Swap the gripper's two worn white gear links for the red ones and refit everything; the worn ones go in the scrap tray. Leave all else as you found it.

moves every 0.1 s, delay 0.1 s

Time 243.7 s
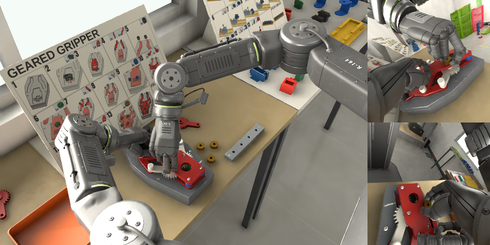C546 R495658366500600500514500401015t515526604i520553605m505555605r492536547l482535543e561600401 L481663374536593495433522430000t527435579i524408602m504467553r492468549l481468546e483616298

R499500497499459499500e452450456
R498499498500472500500e463456462 Li498506502
hold
R498499499t495510497i500499500m500498499
hold
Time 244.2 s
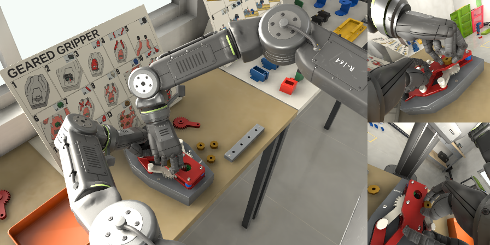C546 R495658366500600500544500410015t514526604i520553605m506555605r492536547l482535543e550586389 L481663374536593495433522430000t527435579i524408602m504467553r492468549l481468546e483615298

Li498505502
Ri499497499m500495498
R499499498500501500500t498504499i500498499m500497499
R499499498500502500500t500499500i501500500m499500500
R499499498500506500500t500499500i500501500m500501500e503504504
R499499498500509500500t499498500i500502500m500502500e507507508
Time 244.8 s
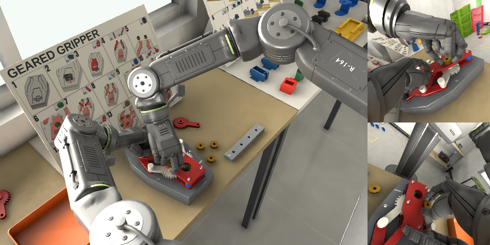C546 R495657366500600500542500409018t515524604i521554605m505556605r492536547l482535543e550586390 L481663374536593495433522430000t527435579i524408602m504467553r492468549l481468546e483615298

R500500498500524500500t499498500i499503500m500502500e520513521
R501500499500545500500t499498500m500502500e538519535
R501499500500563500500e553519542
R501498500500573500500
R500497500500577501500i500501500
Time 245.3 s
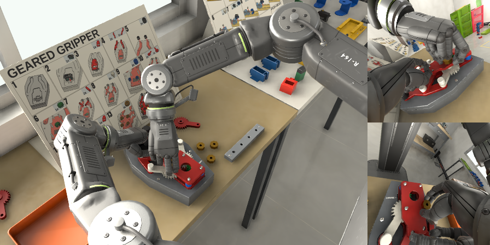C546 R494658366501600502494502400023t514522604i520556605m506558605r492536547l482535543e564591402 L480663374536593495433522430000t527435579i524407602m504467553r492468549l481468546e483615298

R500497498499578502500r500499501l500499501e533455507
R500497497498567502500t500499500i500501500
R501497497498549502500t499499500r500500501
R501498498498533502500r500499505l501499504
R501499500500524501500e485458471 Li498506501
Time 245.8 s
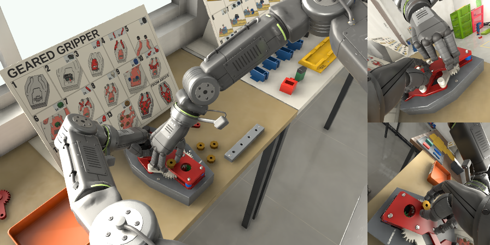C546 R494657365501600500417501444025t513520604i520558605m506558605r492535548l482534544e570571400 L481663373536593495433522430000t527435579i524408602m504467553r492468549l481468546e483615298

R501499501500521500500e487469475
R502499500500520499500l500500501e492481484
R502499499500520499500e498495496
R501500498500521500500r500500501l500500501
R500501497500533500500r500500502e513540529 Li498505502
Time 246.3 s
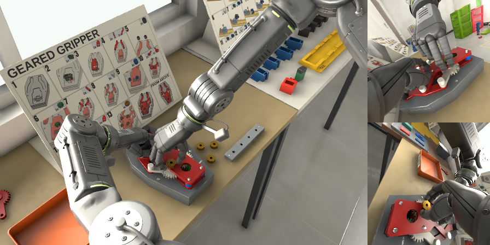C546 R495657366502600500404502473025t513521604i520558605m506558605r492534553l482533547e568564394 L481663373536593495432522430000t527435579i524408601m504467553r492468549l481468546e483615298

R499500499501550501500l500500501e510553531
R499498502501565501500r500500502l500500501
R498497503502574502500l500500501 Li498506503
R499498501501577502500t500499500l500500501e456503474 Li498508503
R500499499502578501500e444482453 Li498507503
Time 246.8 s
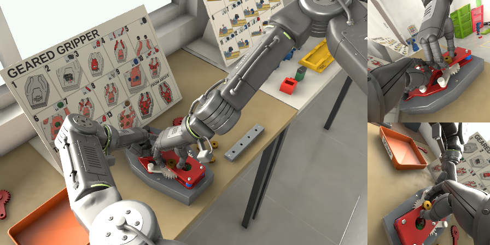C546 R494657366501600499415502553025t513520604i520558605m506559605r492534555l482533549e565579399 L481663374536593495432522430000t527435579i524407602m504467553r492468549l481468546e483615298

R501500499502578500500e442471439
R501500499502578499500e445471431
R501499499502561499500e460479442
R501498498502538500500
hold
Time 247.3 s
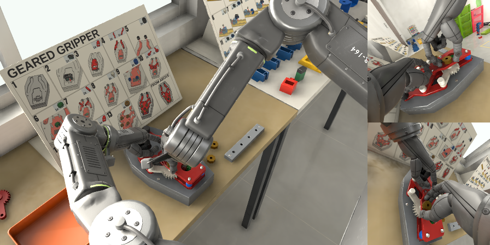C546 R494658366500600499488501599026t513520604i520558605m506558605r492534555l482533549e547569377 L480663373536593495433522430000t527435579i524407602m504467553r492468549l481468546e483615298

R501499500 Li498508502
hold
hold
R500500500500498500500t500504500i500497500m500497500
R500500500500496500500t500505500i500496500m500495500
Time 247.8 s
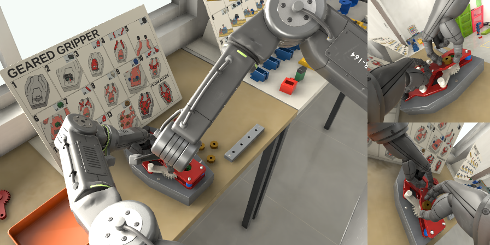C546 R494657366500600500497500600026t513520604i520558605m506558605r492534555l482533549e546569376 L481663374536593495433522430000t527435579i524408602m504467553r492468549l481468546e483615298

R501499500500493500500i500496500
R501499500500487500500i500501500m500499500
R501500500500468500500t500506498i500499499m499498498r500500499l500500499 Li499507502
R501500499500448499500t501511497i499497499m499496498r500500497l500500498e527505536
R501500499500432500500l501500498e542515554 Li499507503
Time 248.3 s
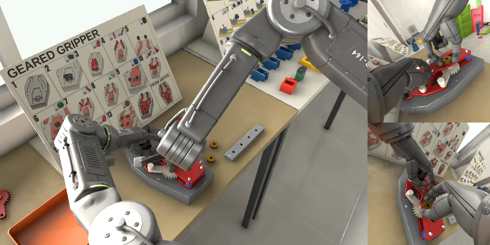C546 R494658366500600500475500597018t513524604i520554604m505555605r492534555l482533549e550568380 L481663373536593495433522430000t527435579i524408602m504467553r492468549l481468546e483615298

R501499500499425500500i500497500m500495499r500500498l501501498e552525562
R501499501499423501500t498509498i500496500m500495499r500500498l501501498e557528558
R502499500499423501500i500496499r500500498e555530549
R502500501500428502500t497509497r500500498l500500498e548527538 Li498506502
R502500501499434502500i500498499r500500498e534515523
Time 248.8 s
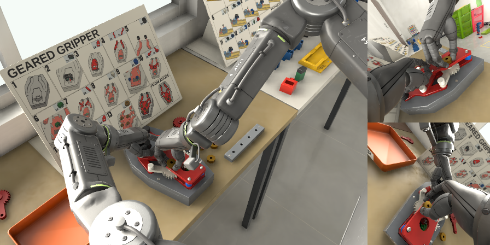C546 R495658365503600500404502529014t515526604i520552605m505554605r492534551l483534546e569577401 L481663374536593495433522429000t527435579i524408602m504467553r492468549l481468546e483615298

R501500502499440502500t497509497r500500498l500500498e519503510
R499499502499446502500t496508497i499497499r500500498e512513509
R497499502499451502500e511538514
R497499501499453502500e509559516
R499499502499445501500r500501499l500501499 Li499506501
